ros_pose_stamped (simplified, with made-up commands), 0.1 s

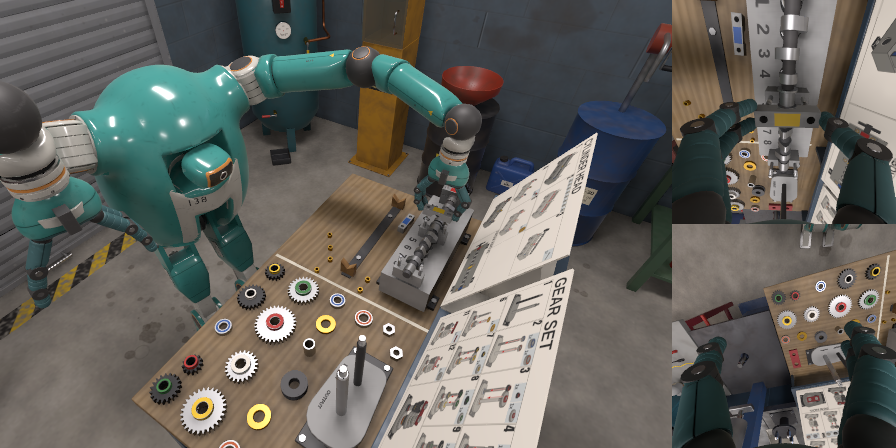R 418 -320 1204, 0 0 -100, 0 100 0, 126, tips 0 -75 146, 12 74 147, -12 74 147. L 610 341 1009, -1 -1 -100, 98 19 -2, 67, tips 0 47 146, 12 -37 147, -12 -38 147. Base. Camera 901 -341 1629, -49 53 -70, 73 69 1
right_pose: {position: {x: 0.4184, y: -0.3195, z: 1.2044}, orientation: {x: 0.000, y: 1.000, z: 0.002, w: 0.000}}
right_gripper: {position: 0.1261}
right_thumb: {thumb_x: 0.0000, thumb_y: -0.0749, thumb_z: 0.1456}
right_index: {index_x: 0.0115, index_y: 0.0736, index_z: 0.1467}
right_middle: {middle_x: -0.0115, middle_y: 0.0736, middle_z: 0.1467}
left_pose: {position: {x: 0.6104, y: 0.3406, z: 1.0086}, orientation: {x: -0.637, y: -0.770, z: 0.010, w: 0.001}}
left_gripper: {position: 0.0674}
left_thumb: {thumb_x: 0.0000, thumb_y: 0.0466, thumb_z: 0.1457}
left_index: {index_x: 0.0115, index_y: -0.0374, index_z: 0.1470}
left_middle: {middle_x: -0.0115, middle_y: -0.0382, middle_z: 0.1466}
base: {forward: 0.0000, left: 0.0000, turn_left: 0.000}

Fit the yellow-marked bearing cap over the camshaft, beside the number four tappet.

right_pose: {position: {x: 0.4180, y: -0.3190, z: 1.2048}, orientation: {x: 0.000, y: 1.000, z: 0.002, w: 0.000}}
left_pose: {position: {x: 0.6121, y: 0.3424, z: 1.0047}, orientation: {x: -0.636, y: -0.772, z: 0.006, w: -0.001}}
left_gripper: {position: 0.0520}
left_thumb: {thumb_x: 0.0000, thumb_y: 0.0414, thumb_z: 0.1455}
left_index: {index_x: 0.0115, index_y: -0.0344, index_z: 0.1466}
left_middle: {middle_x: -0.0115, middle_y: -0.0334, middle_z: 0.1459}
base: {forward: -0.0001, left: 0.0002, turn_left: 0.000}
